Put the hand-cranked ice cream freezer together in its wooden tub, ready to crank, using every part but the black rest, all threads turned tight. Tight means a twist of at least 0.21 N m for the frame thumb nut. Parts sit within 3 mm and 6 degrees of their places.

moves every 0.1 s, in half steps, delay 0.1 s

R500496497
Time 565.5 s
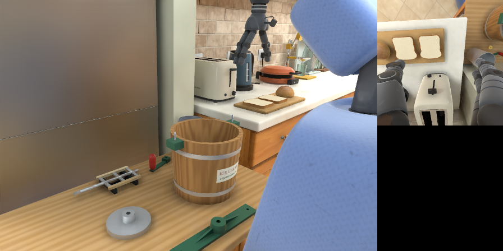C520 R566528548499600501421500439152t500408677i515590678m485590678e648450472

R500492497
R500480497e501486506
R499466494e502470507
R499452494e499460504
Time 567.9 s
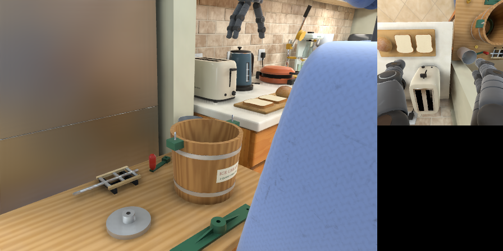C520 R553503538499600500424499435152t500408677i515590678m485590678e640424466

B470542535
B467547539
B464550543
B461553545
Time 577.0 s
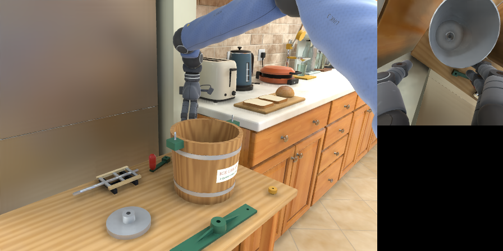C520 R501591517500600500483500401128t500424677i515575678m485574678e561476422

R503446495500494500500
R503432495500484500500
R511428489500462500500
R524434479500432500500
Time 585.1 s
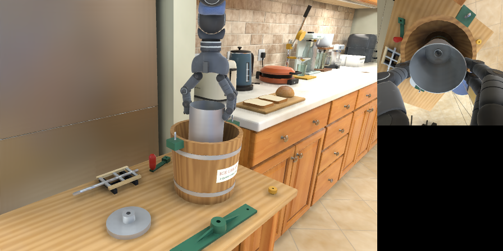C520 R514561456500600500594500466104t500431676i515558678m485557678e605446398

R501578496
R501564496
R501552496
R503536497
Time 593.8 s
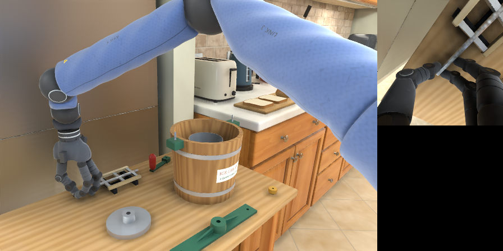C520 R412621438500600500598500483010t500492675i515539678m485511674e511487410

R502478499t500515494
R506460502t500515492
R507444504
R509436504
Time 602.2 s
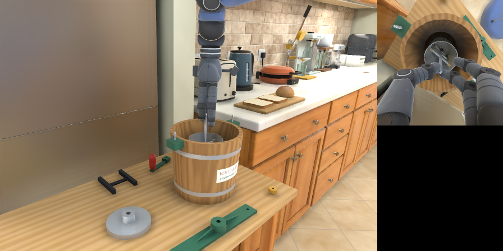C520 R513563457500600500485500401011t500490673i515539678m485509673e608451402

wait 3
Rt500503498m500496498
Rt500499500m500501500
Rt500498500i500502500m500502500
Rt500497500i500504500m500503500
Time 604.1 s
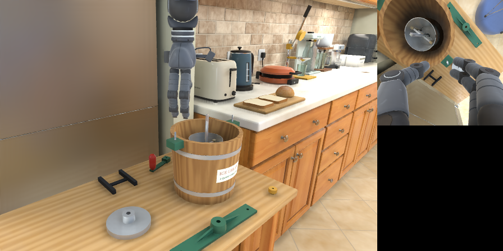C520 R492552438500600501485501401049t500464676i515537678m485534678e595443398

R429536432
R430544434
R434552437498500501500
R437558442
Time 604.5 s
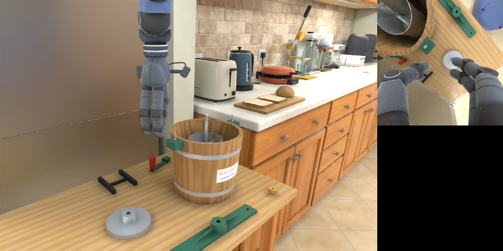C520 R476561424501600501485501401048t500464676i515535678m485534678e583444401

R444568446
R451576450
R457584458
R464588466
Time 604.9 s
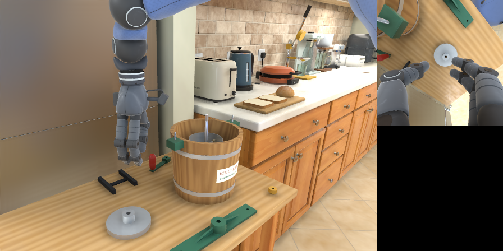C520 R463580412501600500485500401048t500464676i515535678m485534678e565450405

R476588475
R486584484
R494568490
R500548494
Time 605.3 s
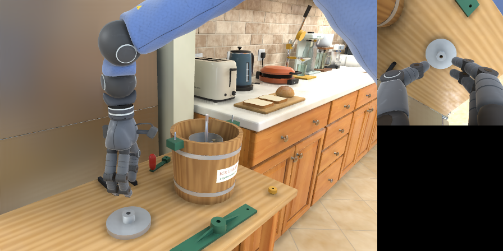C520 R459596409501600500485500401048t500464676i515535678m485534678e557456409

R501524496
hold
hold
hold
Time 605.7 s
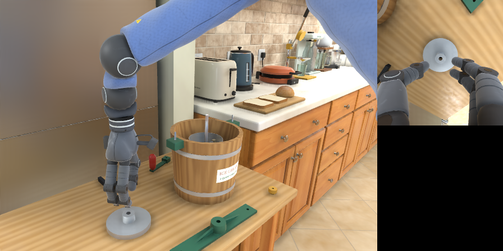C520 R459601408500600500485500401048t500464676i515535678m485534678e555459411

R502520499i500499500
R502542499t500503500i500497500m500498500
R502554499t500499500i500499500m500501500
R501554498t500503500i500497500m500498500
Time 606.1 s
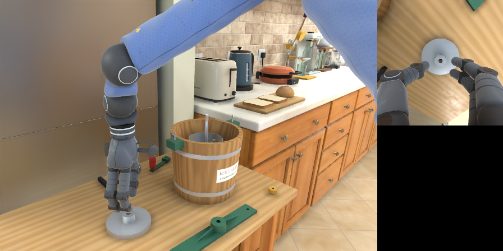C520 R459608408500600500485500401046t500465676i515534678m485533678e553462412

R501544498t500499500i500500499m500500501
R502530499i500500499m500500501
R503512497i500501500m500501500
hold
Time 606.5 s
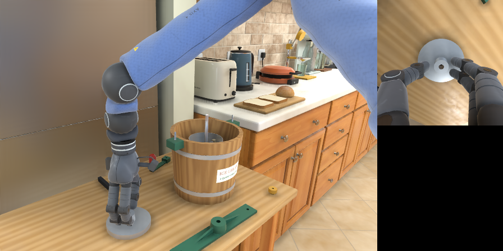C520 R459617409500600500485500401046t500465676i515533677m485534679e549467415

hold
hold
Rt500504500i500496500m500496500
R500498500i500495500m500495500
Rt500504500i500495500m500495500
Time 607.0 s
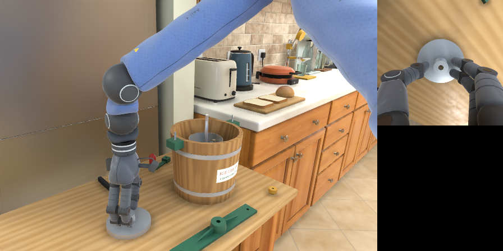C520 R459617408500600500485500401043t500467676i515532678m485532678e549467415

Rt500504500i500495500m500495500
Rt500504500i500495500m500495500
Rt500504500i500495500m500495500
Rt500504500i500495500m500495500
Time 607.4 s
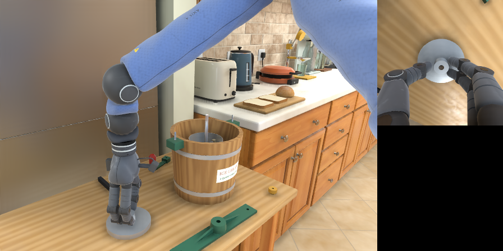C520 R459617409500600500485500401032t500472676i515526678m485526678e549467415

Rt500504500i500495500m500495500
Rt500504500i500495500m500499500
Rt500499500i500495500m500501500
Rt500503499i500498499m500496499
Rt500509497i500493497m500491497
R501492498t500511496
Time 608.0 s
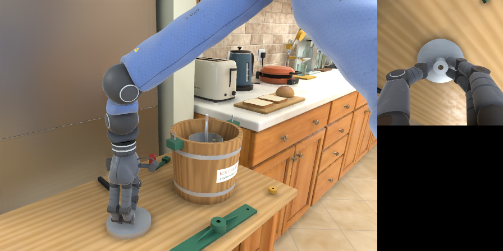C520 R459617409500600500485500401026t500474676i515521678m485524678e549467415

R501472498t500508497i500495498m500494498
R501448496t500510497i500494498m500493498
R501422496t500511496i500492497m500491497
R501402498t500512496m500490497
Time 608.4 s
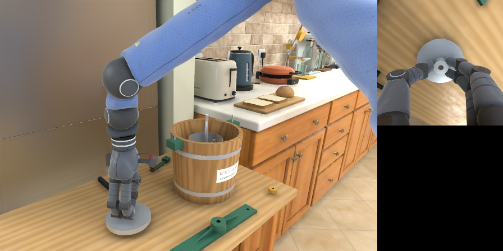C520 R459612409500600500485500401023t500476676i515521678m485522678e551464414

R501392498t500513495i500490496m500489496
R501388498t500515495i500489496m500487496
R501388498t500516494i500488496
R502388501e529472483
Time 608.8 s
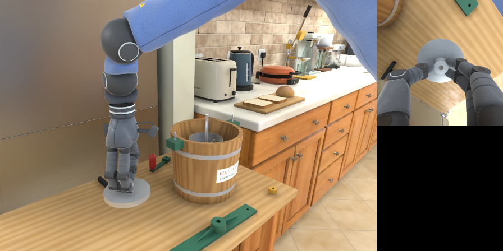C520 R459587409499600500485500401022t500476676i515520677m485522678e561452406

R514392510e538490496
R525398521e543486493
R541406534e547480486
R552414545
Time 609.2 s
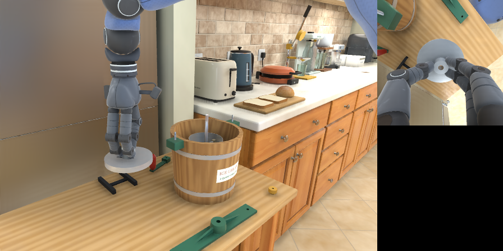C520 R462567411499600500485499401022t500476676i515520677m485522678e569449405

R562430554
R569442560e552476476
R574454565
R578460566
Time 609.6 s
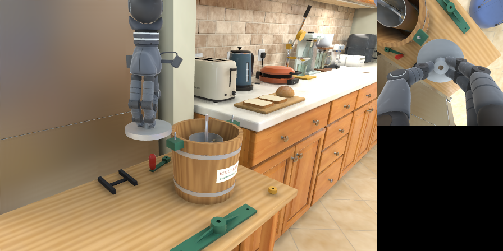C520 R475552423499600499485499401022t500476676i515520677m485522678e583444401

R579470568
R581478569
R581486571e538496487
R583492569e533494486
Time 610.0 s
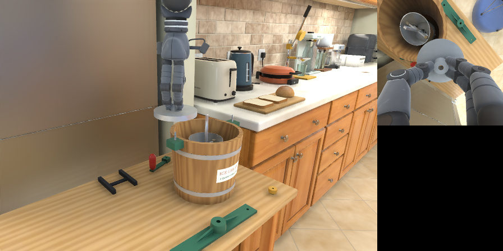C520 R492546438499600499485499401022t500476676i515520677m485522678e596444399

R578498566e531502494
R571506560
R554514545
R536518528
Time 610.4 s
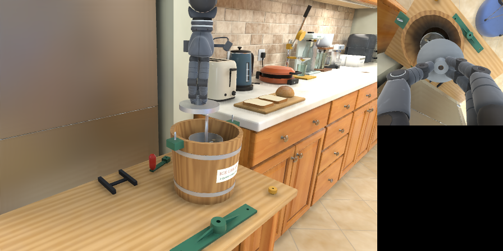C520 R508546452499600499485499401022t500476676i515520677m485522678e604444397

R517512513
R508502502
hold
hold
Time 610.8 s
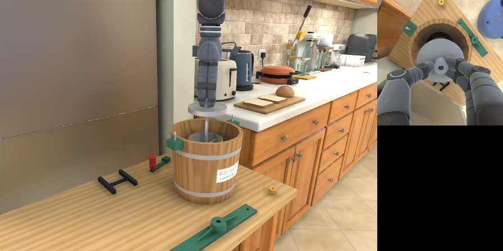C520 R513549457500600499485499401022t500476676i515520677m485522678e606446398

R501496498
R501500498
R501504498
R501506498
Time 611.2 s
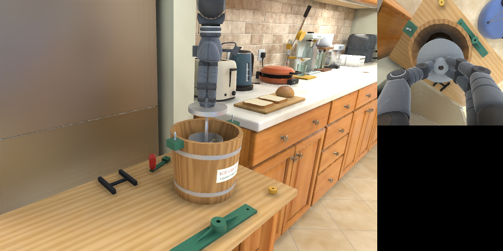C520 R513549457500600500485500401022t500476676i515520677m485522678e606446398

R501504498
R501504496
R501504496
R501506496
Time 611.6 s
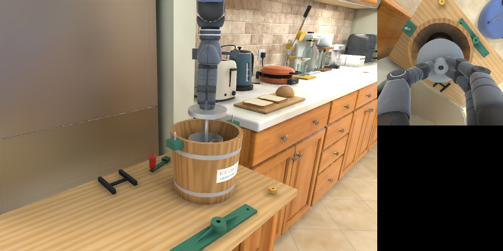C520 R513551457500600500485500401022t500476676i515520677m485522678e606447398

R501506498
R501506498
R501506496
R501508496
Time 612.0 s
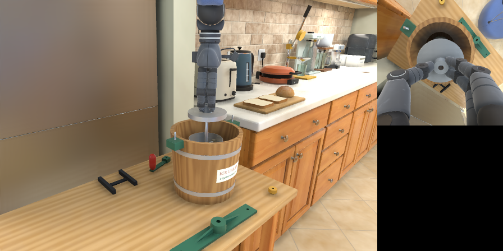C520 R513553457500600500485500401022t500476676i515520677m485522678e606448399

R501506498
R501506498
R501506496
R501506496
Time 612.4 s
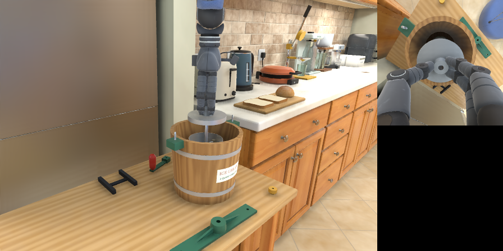C520 R513556457500600500485500401022t500476676i515520677m485522678e607450401

R501504496
R501502496
hold
hold
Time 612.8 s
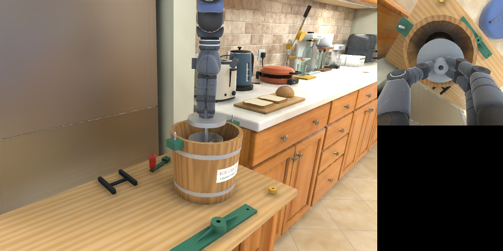C520 R513558457500600500485500401022t500476676i515520677m485522678e607450401

hold
R502506499
R501518498
R501530498
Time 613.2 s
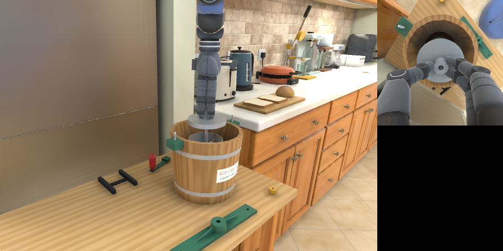C520 R513559457500600500485500401022t500476676i515520677m485522678e607451402

R501534498
R503536497
R503536497
R501534496
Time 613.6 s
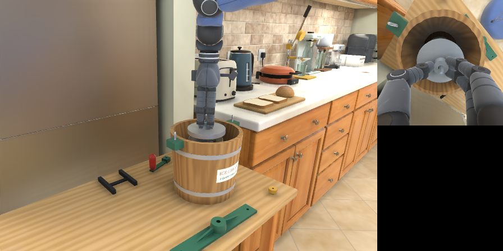C520 R513568457500600500485500401022t500476676i515520677m485522678e607455405

R501528498
R501520496
R501512496
R501504496m500486495
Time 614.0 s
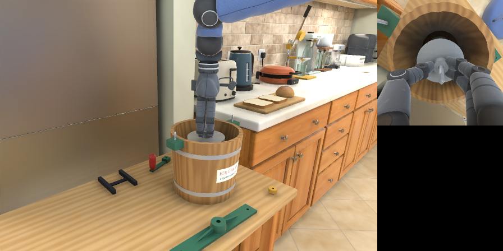C520 R513574457500600500485500401022t500476676i515520677m485522678e608459408

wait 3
Rt500508497i500494498m500493498
R501496498t500499500i500499500m500499500
Rt500498500i500502500m500501500
Rt500498500i500503500m500503500
Rt500497500i500504500m500504500
R501492498t500492500i500510500m500510500
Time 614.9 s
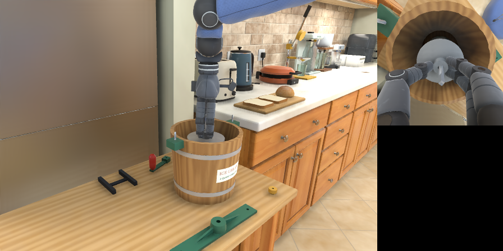C520 R513575457500600500485500401026t500474676i515522678m485523678e608459408

R501474498t500488500i500513500m500512500
R501450496t500491500
R501424496
R502406492500498500500
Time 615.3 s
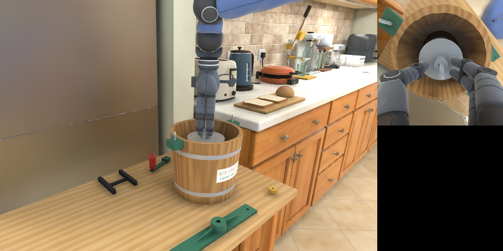C520 R513570457500600500485500401048t500463676i515534678m485534678e608457406

R503404474500486500500
R507416448500474500500
R511440420500464500500
R511464402500458500500
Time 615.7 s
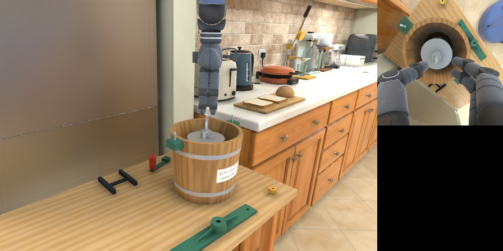C520 R513551451500600500495500400051t500462676i515536678m485536678e610446397

R513492394498454499500
R514514392498454499500e536496483
R512536398498454499500
R512554406498454499500
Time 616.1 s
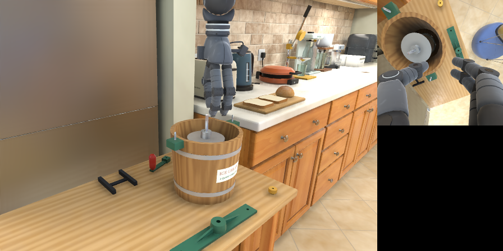C520 R516548430500600501528501404051t500462676i515536678m485536678e618443390

R509572418498454499500
R508584432498456499500
R507592444498466501500
R507598456498480501500
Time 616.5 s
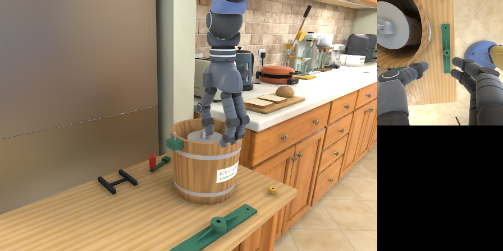C520 R518563412500600501559501419052t500462676i515536678m485536678e622447393

R507600467498490501500
R505602474
R501596482e479554548
R501588488
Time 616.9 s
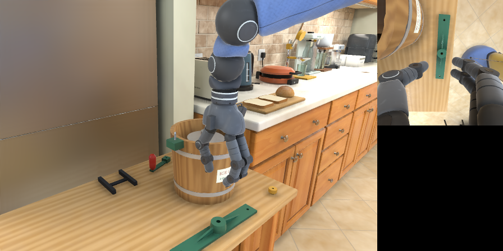C520 R519589405500600500567500425052t500462676i515536678m485536678e619461406

R502568492
R503548495
R503524497
R501506496
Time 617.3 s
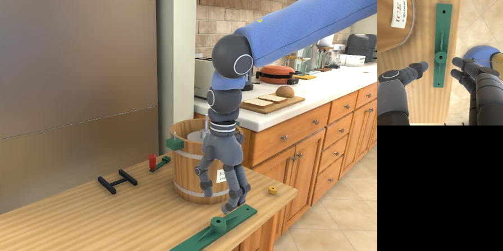C520 R519602404500600500566500425052t500462676i515536678m485536678e616467411

hold
hold
R502520499
R502544499t500502500i500498500m500498500
